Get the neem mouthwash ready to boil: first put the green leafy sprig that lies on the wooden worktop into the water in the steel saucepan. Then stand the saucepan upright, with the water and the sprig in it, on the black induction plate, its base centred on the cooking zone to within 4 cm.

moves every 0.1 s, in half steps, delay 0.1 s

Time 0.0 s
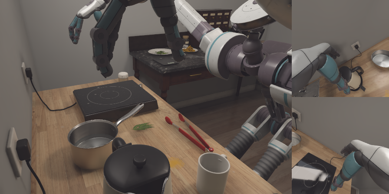C525 R440539490499600500410499457119t521486652i530630654m506630655e534499593 L501522339500600500590500544119t522514652i530370654m506370654e613534320

hold
Li499500500m500502500
Li497500500m500524498
Li494500500m500554482
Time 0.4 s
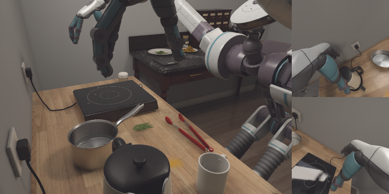C525 R440539490499600500410499457119t521486652i530630654m506630655e534499593 L501522339500600500590500544119t522514652i529370654m506371654e613534320

Li493500499m502568454
R500500500 Lm503550448
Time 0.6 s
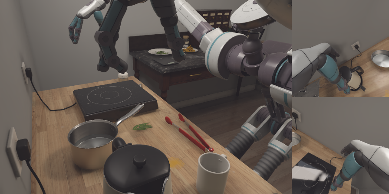C525 R440539490499600500410499457119t521486652i530630654m506630655e534499593 L501522339500600500590500544103t522514652i526371653m505409646e613534320

L500500500m502523461
hold
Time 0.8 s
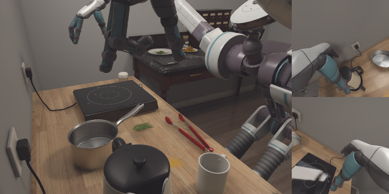C525 R440539490499600500410499457119t521486652i530630654m506630655e534499593 L501522339500600500590500544085t522514652i522374654m508443607e613534320

Lm500502492
Li499501500m500500494
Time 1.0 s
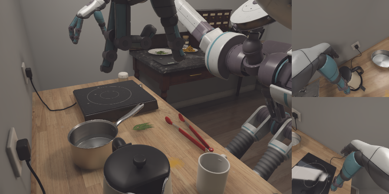C525 R440539490499600500410499457119t521486652i530630654m506630655e534499593 L501522339500600500590500544083t522514652i522375654m508446597e613534320

L503508512497504503500t500497501i499504500
L504522531494510507500t500493501i500507500
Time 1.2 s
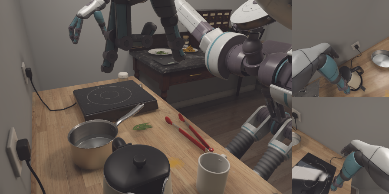C525 R440539490499600500410499457119t521486652i530630654m506630655e534499593 L501522340499600500590501543082t522514652i522377655m508445594e613534320

L509538557489516511500t500490501i500507499
L510552580485524517500t500489501i500507499
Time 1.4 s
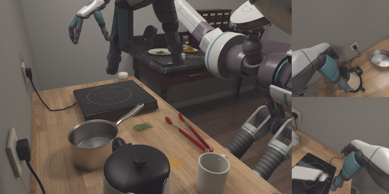C525 R440539490499600500410499457119t521486652i530630654m506630655e534499593 L501525344496600497592505539075t522509653i521382656m508445593e615535319

L512560592482528520500t500490500i500507499e535536481
L513566594484530520500t500490500i500508500
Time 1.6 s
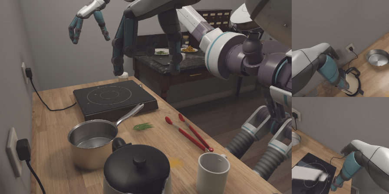C525 R440539490499600500410499457119t521486652i530630654m506630655e533499593 L502532355487599489595516527064t522501653i521388655m508445593e619541317

L513566594484530520500t500489500i500510497
L513566594484530520500t500490499i501511491
